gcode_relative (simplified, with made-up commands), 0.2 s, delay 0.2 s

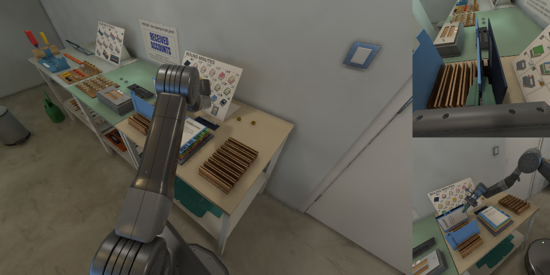R 635 -546 921, 86 11 -50, 11 -99 -3, 3. Base. Head -44 45. Camera -110 -60 1462, 50 -49 -71, -70 -72 0

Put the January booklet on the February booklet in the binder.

G91 G1 X-0.7 Y-1.8 Z55.5 A0.0 B0.0 C0.0 S0.4
